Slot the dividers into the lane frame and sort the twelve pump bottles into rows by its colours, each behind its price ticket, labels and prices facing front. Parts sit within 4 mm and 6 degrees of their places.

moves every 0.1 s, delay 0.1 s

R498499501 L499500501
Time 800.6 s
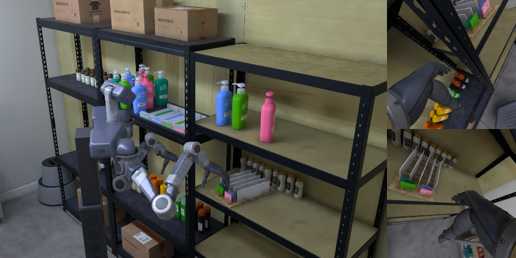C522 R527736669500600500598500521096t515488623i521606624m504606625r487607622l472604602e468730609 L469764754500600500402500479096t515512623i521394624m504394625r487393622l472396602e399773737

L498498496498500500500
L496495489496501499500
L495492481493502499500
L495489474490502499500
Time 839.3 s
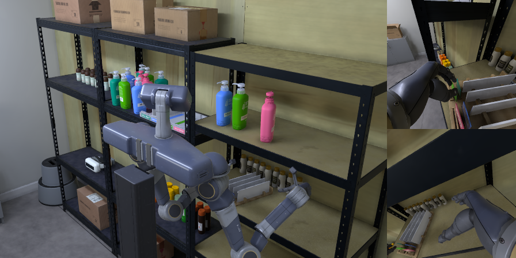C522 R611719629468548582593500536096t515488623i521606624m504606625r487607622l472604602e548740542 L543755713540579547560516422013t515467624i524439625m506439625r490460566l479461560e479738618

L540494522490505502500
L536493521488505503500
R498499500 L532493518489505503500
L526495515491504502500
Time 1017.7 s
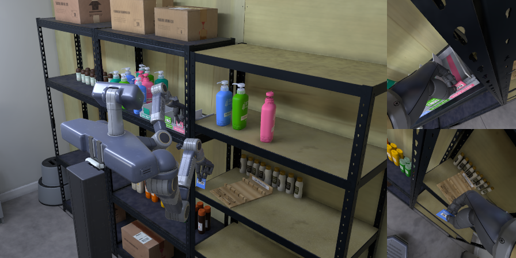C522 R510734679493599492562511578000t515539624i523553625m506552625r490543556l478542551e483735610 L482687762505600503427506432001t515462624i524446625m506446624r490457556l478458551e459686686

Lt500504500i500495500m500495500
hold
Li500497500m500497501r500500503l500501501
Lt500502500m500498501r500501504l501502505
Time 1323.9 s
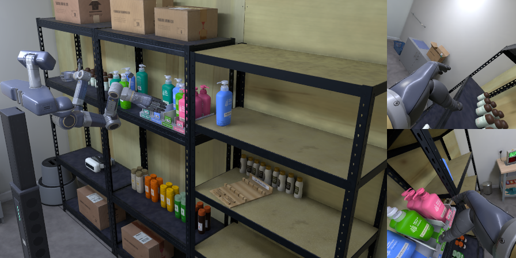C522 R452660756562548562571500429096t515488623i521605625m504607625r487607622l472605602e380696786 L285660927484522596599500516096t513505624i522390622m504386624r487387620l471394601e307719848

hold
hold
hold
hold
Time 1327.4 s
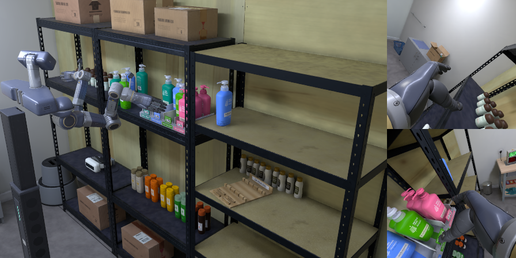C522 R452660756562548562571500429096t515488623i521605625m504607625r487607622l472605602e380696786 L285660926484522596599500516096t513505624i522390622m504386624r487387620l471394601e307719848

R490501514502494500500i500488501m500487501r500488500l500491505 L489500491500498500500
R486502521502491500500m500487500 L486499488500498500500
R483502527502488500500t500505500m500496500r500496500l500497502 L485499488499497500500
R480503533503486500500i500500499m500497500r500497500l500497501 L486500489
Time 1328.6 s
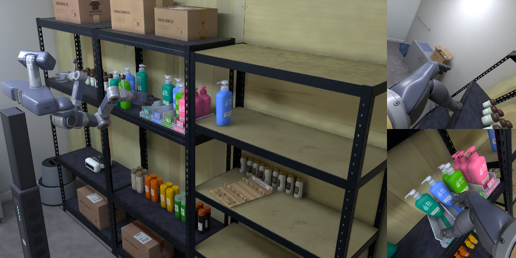C522 R427664803510536593599505488077t515501625i521593626m504592626r487594622l473591608e360701798 L277660920480522595598500521096t513505624i522390622m504386624r487387620l471394601e306721847

R478503540503483500500
R478503540504483500500
R479503540504483500500
R480503540504483500500
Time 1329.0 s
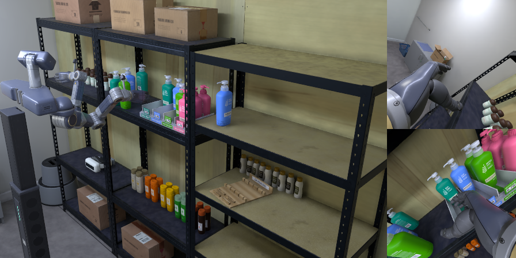C522 R416666822485531594599504515077t515501624i521593626m504592626r487594622l473591608e351702802 L277660920480522595598500521096t513505624i522390622m504386624r487387620l471394601e306721847

R480503540504483500500
R479503540504483500500
R479502539504484500500
R480502537504485500500e489497504
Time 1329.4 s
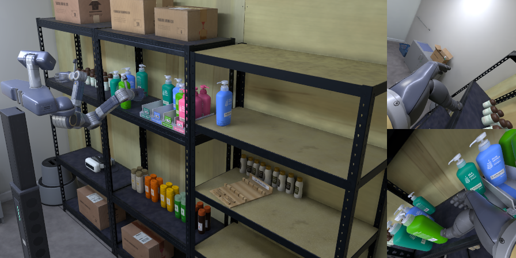C522 R406667841461526588592503540077t515501624i521593626m504592626r487594622l473591608e345703803 L277660920480522595598500521096t513505624i522390622m504386624r487387620l471394601e306721847

R482502534503486500500e492495504
R484501529502488500500
R486501524502490500500
R488501518502494500500
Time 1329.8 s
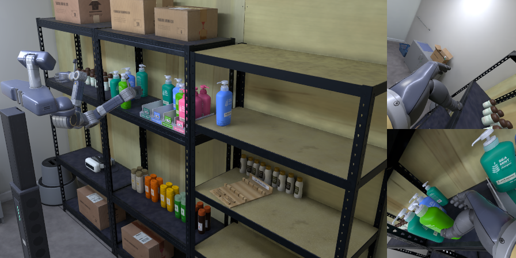C522 R399668855444523580582501557077t515501624i521593626m504592626r487594622l473591608e342701804 L277660920480522595598500521096t513505624i522390622m504386624r487387620l471394601e306721848

R491500512
R494499506
R497499500500500500500
hold
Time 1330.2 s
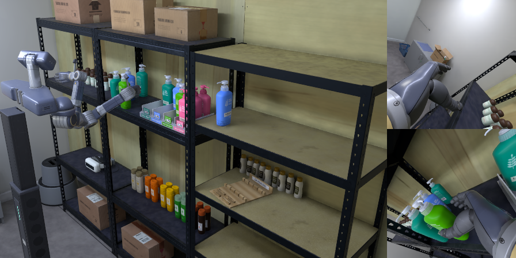C522 R396668859443522579581500559077t515501624i521593626m504592626r487594622l473591608e340701804 L276660920480522595598500521096t513505624i522390622m504386624r487387620l471394601e306721848

hold
hold
hold
R500500498 L500499498
R501500497 L500499497
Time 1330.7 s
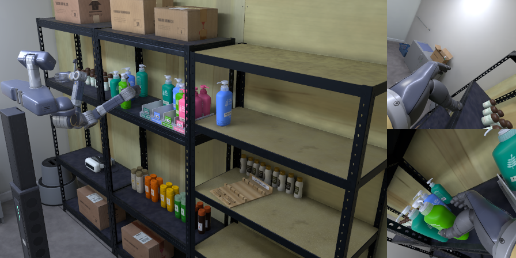C522 R396668858443522579581500559077t515501624i521593626m504592626r487594622l473591608e340701804 L277660920480522595598500521096t513505624i522390622m504386624r487387620l471394601e306721848

R502500497
hold
hold
R499499498
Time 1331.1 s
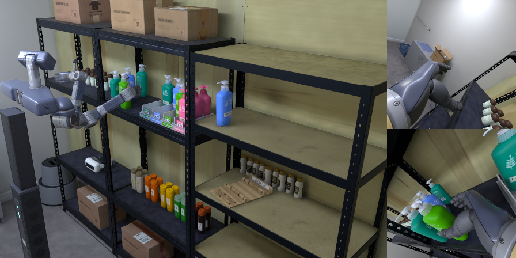C522 R397668858443522579581500559077t515501624i521593626m504592626r487594622l473591608e341701804 L277660920480522595598500521096t513505624i522390622m504386624r487387620l471394601e306721847

R498499499
R494499505500499499500
R490499512500498499500
R487499516500498500500
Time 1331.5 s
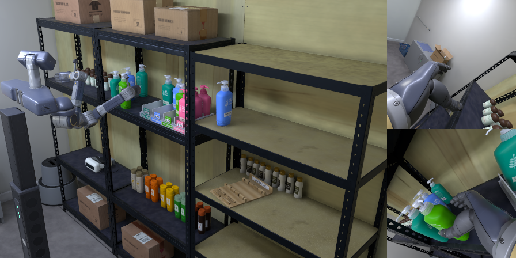C522 R395668861442523578580500560077t515501624i521593626m504592626r487594622l473591608e340701805 L277660920480522595598500521096t513505624i522390622m504386624r487387620l471394601e306721847

R485499517
R485499516
R487499513
R491499510
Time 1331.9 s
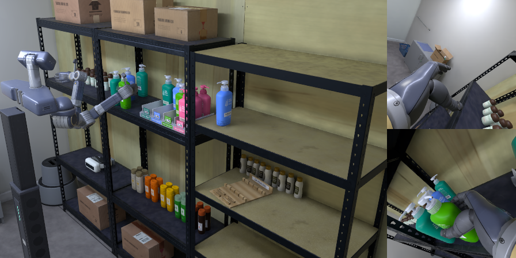C522 R389668869441523577579500561077t515501624i521593626m504592626r487594622l473591608e335702805 L277660920480522595598500521096t513505624i522390622m504386624r487387620l471394601e306721847

R493499507e495497501
Re497497501
R499499499
hold
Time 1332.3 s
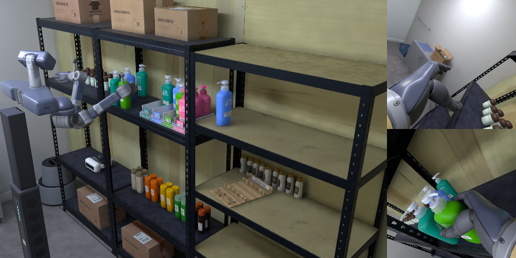C522 R387668871441523577580500561077t515501624i521593626m504592626r487594622l473591608e333702805 L277660920480522595598500521096t513505624i522390622m504386624r487387620l471394601e306721847

hold
Rt500507500i500494500m500493500r500493500l500492501
Rt500512500i500490500m500488500r500489500l500488501
Rt500512500i500490500m500488500r500489500
Rt500511500i500490500m500489500r500488500
Rt500499500i500499500m500499500r500494500l499505499
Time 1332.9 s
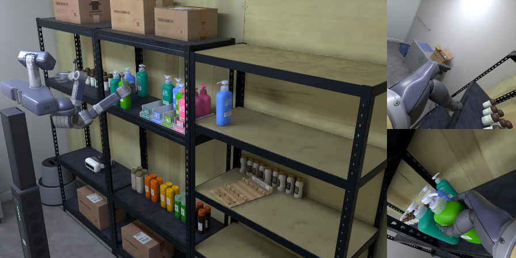C522 R387668871441523577579500561058t515510625i521583626m504582626r487583622l473580610e333701805 L277660920480522595598500521096t513505624i522390622m504386624r487387620l471394601e306721847

Rt501514499i500496500m500497499r500498500l500501500
Rt502532494i500489498m500494498r500497499
Rt503545488i500480497m500489497r500495499l500499500
Rt503542488i500480496l500499500
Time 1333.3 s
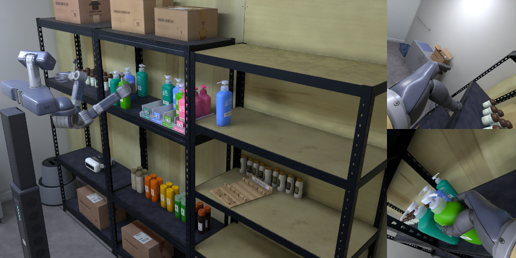C522 R387668871441523577579500561054t515512624i521581626m504582625r487581622l473581610e333702805 L277660920480522595598500521096t513505624i522390622m504386624r487387620l471394601e306721847

Rt503543487i500476495m501483496
hold
Rt502542487
Rt502540488i499478496m500485497r501494499
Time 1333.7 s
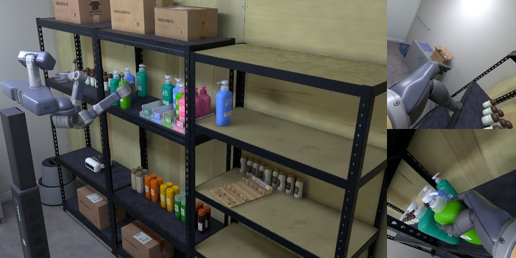C522 R387668871441523577579500561052t516513625i521580625m504581625r487581622l473581610e333702805 L277660920480522595598500521096t513505624i522390622m504386624r487387620l471394601e306721847

R500498498t501536491i499481497m500487498
R500494498t501533491i499482497r501495499
R501490497t500532493i500483498m501488498
R502486496501501500500t501530494i500484498r500496500
R502487494501503500500t503529494i500486498m501489498
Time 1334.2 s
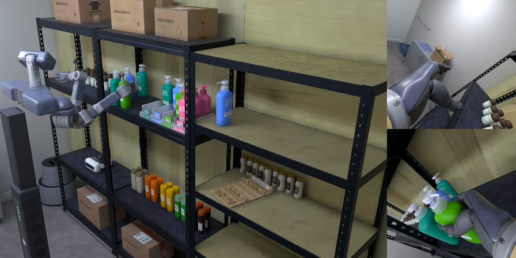C522 R388666871441523577580500561053t513513624i520580625m504581626r488581622l473581610e334700806 L277660920480522595598500521096t513505624i522390622m504386624r487387620l471394601e306721847

R502489492501506500500
R502492491501509499500t505529494
R503495491500510499500t505533493i500484498m500488498r501495499
R504497492500511500500t505535492i500483497m500487497
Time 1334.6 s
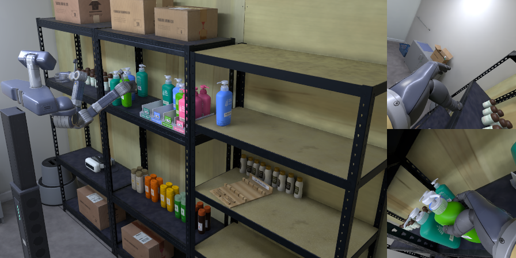C522 R389663869450523583586499552053t513512624i520580625m504581626r487581622l473581610e331701805 L277660920480522595598500521096t513505624i522390622m504386624r487387620l471394601e306721847

R505497491500512500500t505536491
R506497490500513500500m501487497
R506496489500515500500t505535491
R506496489500516500500e484505497
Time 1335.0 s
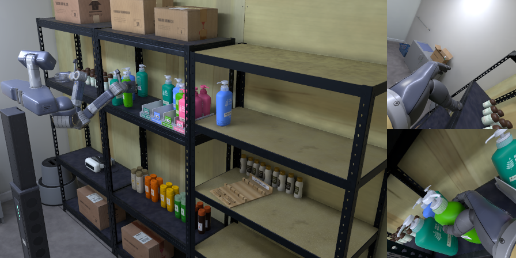C522 R393662866467523592594500534053t514513624i520580625m503581626r487581622l473581610e326704804 L277660920480522595598500521096t513505624i522390622m504386624r487387620l471394601e306721847

R506496489500517500500e483504497
R506496488500517499500e484503497
R507496488500517499500
R507497490500518500500
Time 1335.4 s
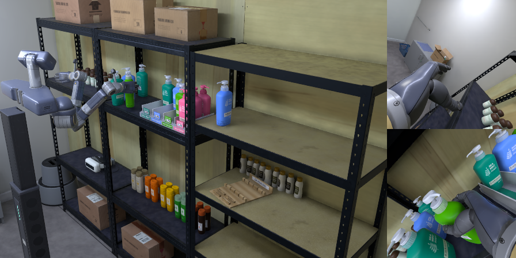C522 R397662862492523597600499508053t514513624i520580625m503581626r487581622l473581610e318706803 L277660920480522595598500521096t513505624i522390622m504386624r487387620l471394601e306721847

R506498491500518500500t504534492
R504498492500517499500
R504498492500517499500
R503498492500518500500t505533492m501488497
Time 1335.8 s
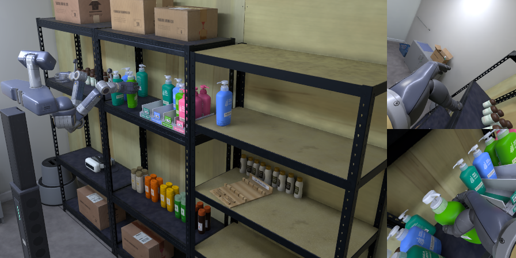C522 R401662859519523595598499481053t514513624i520580625m503581626r487581622l473581610e311707801 L277660920480522595598500521096t513505624i522390622m504386624r487387620l471394601e306721847

R503499493500518500500
R503499494500517499500
R504500494500517499500
R504499494501518500500
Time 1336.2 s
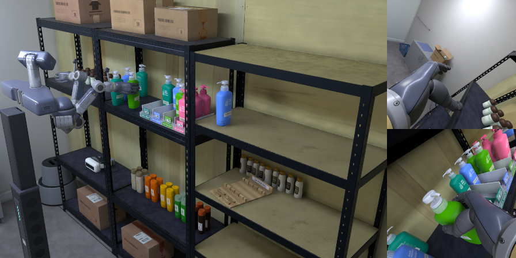C522 R404662857544523587590498456053t515513624i520580625m504581626r488581622l473581610e308708799 L277660920480522595598500521096t513505624i522390622m504386624r487387620l471394601e306721847

R504499494501518500500
R503499493500518500500e505496504
R503500493500518500500e507495505
R503499494500518500500e511494506
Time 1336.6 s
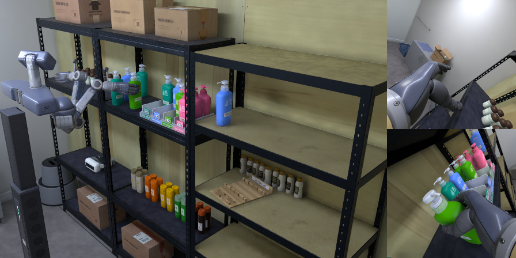C522 R406663855566523572574498433053t515513624i520580625m504581626r488581621l473581610e309707800 L277660920480522595598500521096t513505624i522390622m504386624r487387620l471394601e306721847

R504499494500517500500e513492507
R504499495501517499500e514491507
R503499495501516499500
R502499495500514500500
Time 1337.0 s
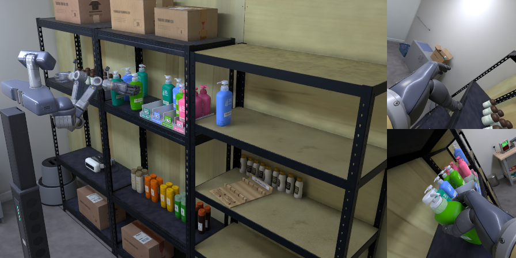C522 R409663853583522552553498415053t515513624i520580625m504580626r488581621l473581610e315703803 L277660920480522595598500521096t513505624i522390622m504386624r487387620l471394601e306721847

R502499495500512500500
R502498495500510500500
R501498496500507500500
R500498497500504500500
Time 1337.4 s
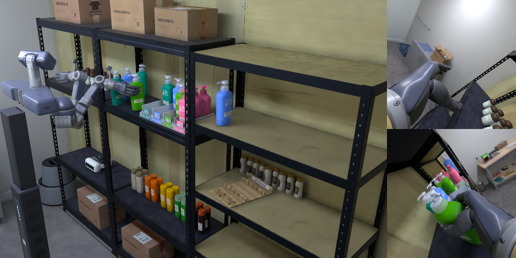C522 R410664851590522536538497407053t515513624i520580625m504580626r488581621l473581610e319700805 L277660920480522595598500521096t513505624i522390622m504386624r487387620l471394601e306721847

R499499497500502500500
R499498497
hold
hold
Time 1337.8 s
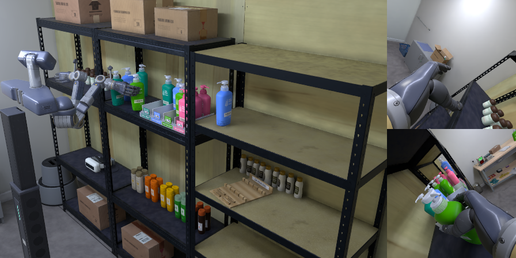C522 R410664851592522534535497406053t515513624i520580625m504580626r488581621l473581610e320699806 L277660920480522595598500521096t513505624i522390622m504386624r487387620l471394601e306721847

hold
hold
Rt503533492i501484497r500496500
R499498496
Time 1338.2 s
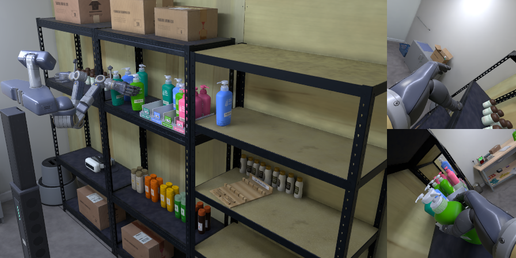C522 R410664851591522534535497406053t515513624i520580625m504580626r488581621l473581610e320699806 L277660920480522595598500521096t513505624i522390622m504386624r487387620l471394601e306721847

hold
hold
hold
R499500497501500502500
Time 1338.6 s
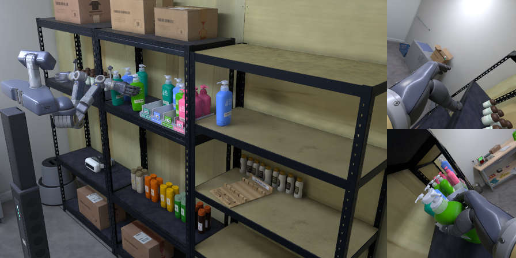C522 R410664851591522534535497406053t514513624i521580625m504581626r487581622l473581610e320699806 L277660920480522595598500521096t513505624i522390622m504386624r487387620l471394601e306721847

R499502497501500503500
R499503497501500503500
R499504497501501503500
R499504497
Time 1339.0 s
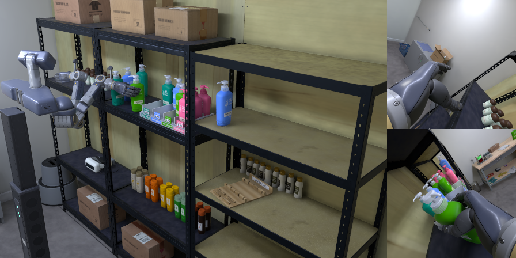C522 R410666851591526534535500406053t514513624i521580625m504581626r487581622l473581610e319699806 L277660920480522595598500521096t513505624i522390622m504386624r487387620l471394601e306721847

R499503497
hold
R499499498
hold
hold
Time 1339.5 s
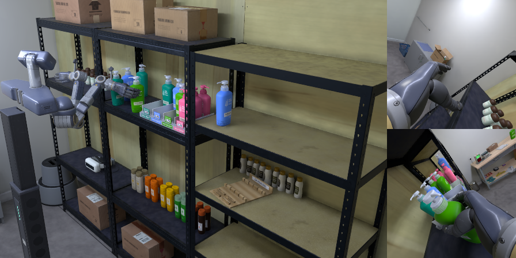C522 R410668851591526533534500406053t514513624i521580625m504581626r487581622l473581610e320699806 L277660920480522595598500521096t513505624i522390622m504386624r487387620l471394601e306721847

R500500497t503525496i500488499m500491498r500497499
Rt501509500i500496500m500497500r500499500
R499500497t500499500i500501500m500501500r500501500l500501500
Rt499498500i500502500m500502500r500503500l500503500
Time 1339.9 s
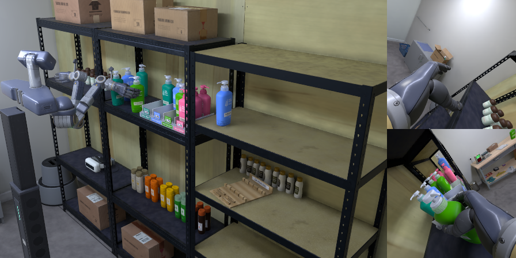C522 R410668851591526533534500406055t515511625i521581625m504581626r487581622l473581610e320699806 L277660920480522595598500521096t513505624i522390622m504386624r487387620l471394601e306721847

Rt499498500i500503500m500504500r500504500
Rt500497500i500504500m500504500r500505500l500504500
Rt500489499i500511500m500511500r500511500l500511498
Rt500489499i500509500m500508500r500509500
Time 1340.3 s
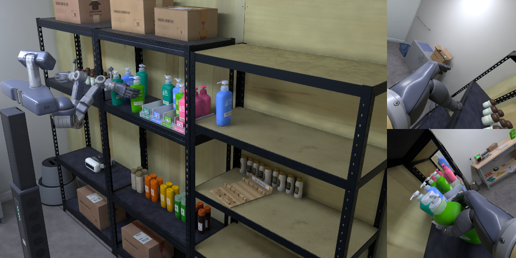C522 R410668851591526533534501406063t515507625i521585625m504585626r487586622l473586610e320699806 L277660920480522595598500521096t513505624i522390622m504386624r487387620l471394601e306721847

Rt500493499r500505500
Rt501500500
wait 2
Rt500501500
R499499498
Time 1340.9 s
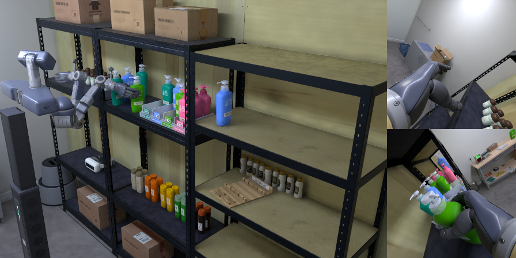C522 R410668851590526533534501406077t515500624i521593625m504592626r487593622l473593608e320699806 L277660920480522595598500521096t513505624i522390622m504386624r487387620l471394601e306721847

R494499496
R488499494e490502498
R482499491
R477499489500499500500
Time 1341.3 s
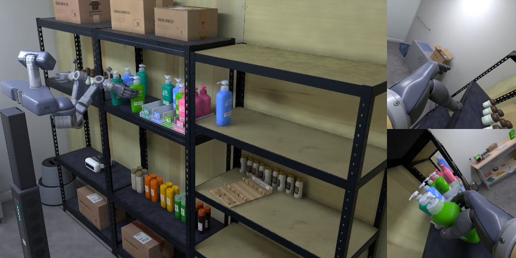C522 R405668849590527533535501406077t515501624i521593625m504592626r487593622l473593608e316701805 L277660920480522595598500521096t513505624i522390622m504386624r487387620l471394601e306721847

R477500487500498500500
R480502484500497499500
R485505478499493499500
R489508472499489499500e480529477
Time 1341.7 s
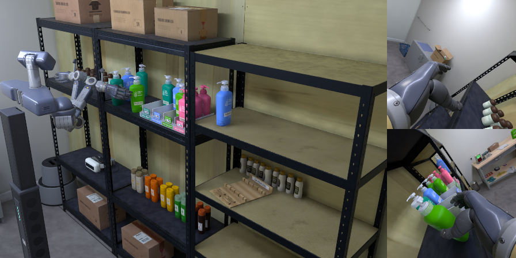C522 R396669843588526539541499409077t515500624i521593625m504592626r487593622l473593608e308709799 L277660920480522595598500521096t513505624i522390622m504386624r487387620l471394601e306721847

R493510466499486499500e480531472
R495510461500486499500e485531471
R497507462501488500500e490524475
R500505467501490501500e493516481
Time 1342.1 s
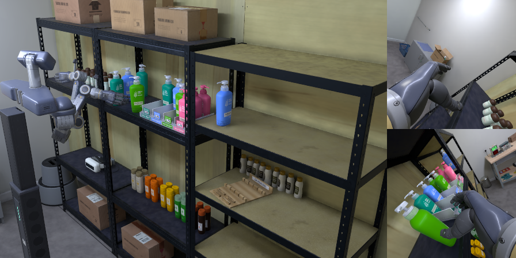C522 R393673829578525557559499420077t515500624i521593625m504592626r487593622l473593608e301722787 L277660920480522595598500521096t513505624i522390622m504386624r487387620l471394601e306721847

R501504474501492502500e495510488
R501503480500494502500e496506493
R501501489500497501500
R500500496
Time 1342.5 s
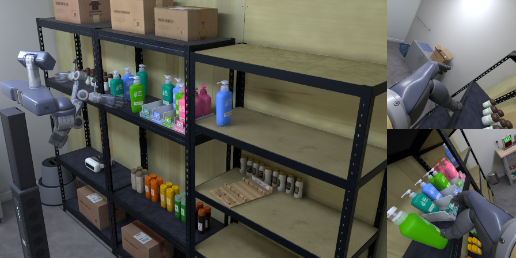C522 R393675821571527565567500426077t515500624i521593625m504592626r487593622l473593608e299725783 L277660920480522595598500521096t513505624i522390622m504386624r487387620l471394601e306721847

hold
hold
hold
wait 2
R501500498
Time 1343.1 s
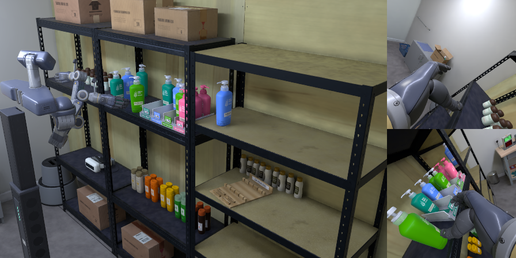C522 R393675821572527564567500426077t515500624i521593625m504592626r487593622l473593608e299725783 L277660920480522595598500521096t513505624i522390622m504386624r487387620l471394601e306721847

hold
R500500498
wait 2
B500497500
B500491500
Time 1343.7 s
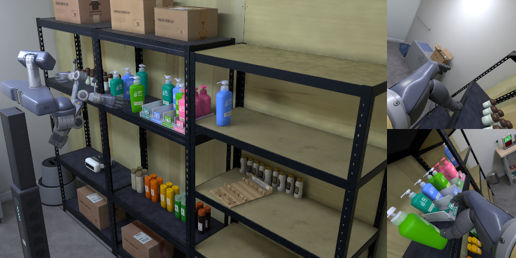C522 R393675821572527564567501426077t515500624i521593625m504592626r487593622l473593608e299725782 L277660920480522595598500521096t513505624i522390622m504386624r487387620l471394601e307721847

B500482500
B500473500
B500464500
B500457500
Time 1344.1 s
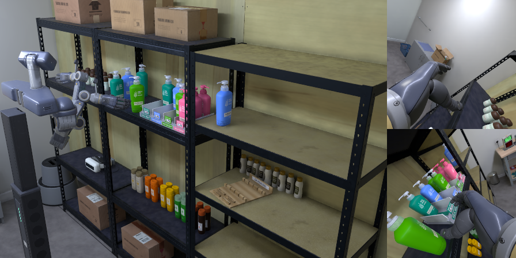C522 R399675815572527564567500426077t515500624i521593625m504592626r487593622l473593608e307725774 L282660914480523595598500521096t513505624i522390622m504386624r487387620l471394601e314721838

B500450500
B500444501
B500440501
B500438500
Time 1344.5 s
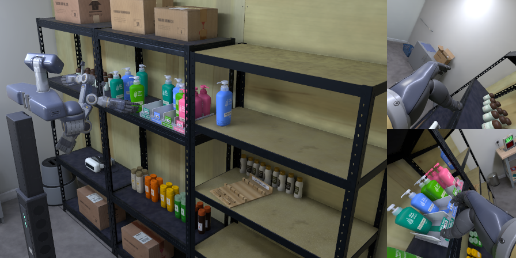C522 R415675797572527565567501426077t515500624i521593625m504592626r487593622l473593608e323725756 L298660896479522595598500521096t513505624i522390622m504386624r487387620l471394601e331721820

B500436500
L500499498 B501435501
B501435501
B500437500
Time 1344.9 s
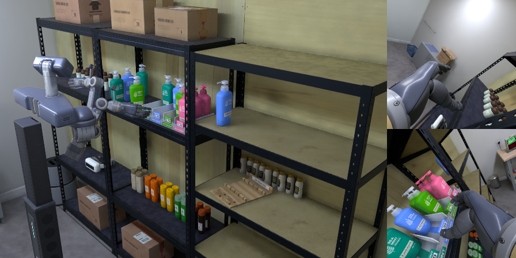C522 R435675776571527565567501426077t515500624i521593625m504592626r487593622l473593608e343725735 L318660874479522595598500521096t513505624i522390622m504386624r487387620l471394601e350721799

B499441500
B500446500
L497500499500500500500 B500452500
B500459500
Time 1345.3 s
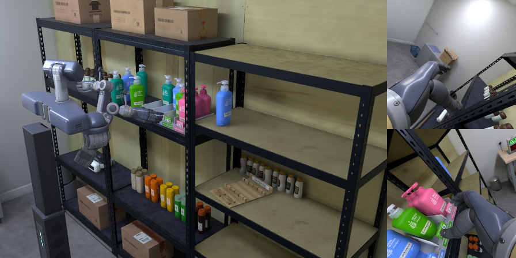C522 R453675756571527565567501426077t515500624i521593625m504592626r487593622l473593608e359725716 L336659854479522595598500521096t513505624i522390622m504386624r487387620l471394601e367721781

L497501502 B500467500
B500475500
B500483501
B500492501
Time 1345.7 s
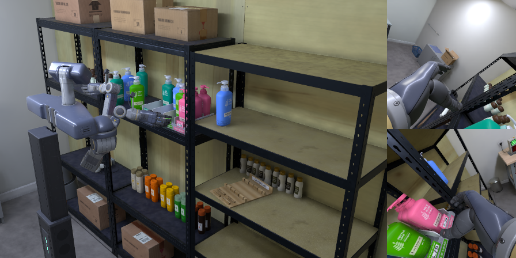C522 R462675746571527565567501426077t515500624i521593625m504592626r487593622l473593608e367725707 L345660844479522595598500521096t513505624i522390622m504386624r487387620l471394601e374721772

hold
hold
hold
hold
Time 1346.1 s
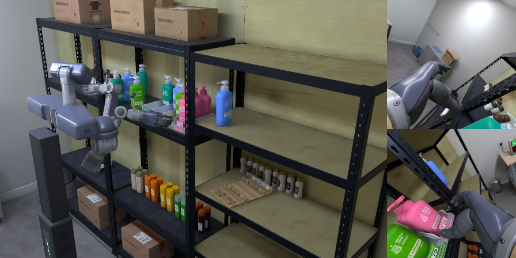C522 R461675746571527565567500426077t515500624i521593625m504592626r487593622l473593608e368725707 L344660845479522595598500522096t513505624i522390622m504386624r487387620l471394601e375721772

hold
hold
hold
hold
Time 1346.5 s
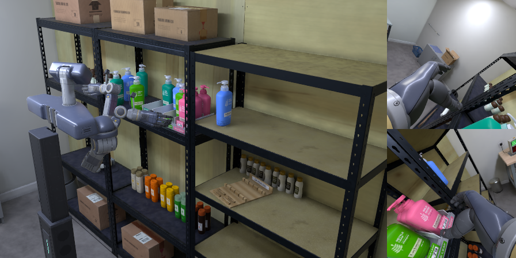C522 R462675746571527565567501426077t515500624i521593625m504592626r487593622l473593608e368725707 L345660844479522595598500521096t513505624i522390622m504386624r487387620l471394601e375721772

hold
L508501497t502505499i499506502m500509501r500508502l501503502
L519503494t502508499i499505502m500507501r500506502l501502501
L528505491501501501500t502507499i499503501
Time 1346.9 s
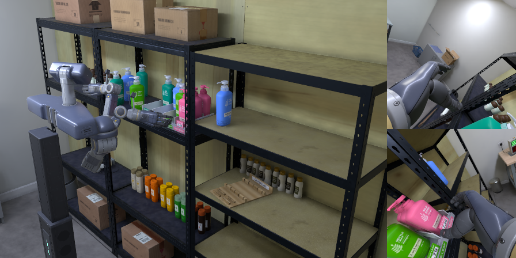C522 R461675746571527565567500426077t515500624i521593625m504592626r487593622l473593608e368725707 L347661844479522595598500521096t513507624i521394624m504391625r487391621l472395602e375721771

L535507490501503501500
L541509489501509501500
L544510488501513501500
L546510489500513500500
